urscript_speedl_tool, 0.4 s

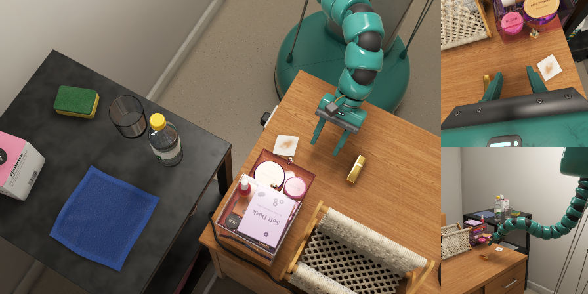R 215 1276 475, -32 77 -55, -86 1 51, 50. Camera 1367, -4 94 35, 100 4 0

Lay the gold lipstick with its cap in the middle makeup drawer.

speedl(in_tool([-0.091, -0.202, -0.026, 0.00, -0.23, 0.00]), a=5)
rq_move(139)
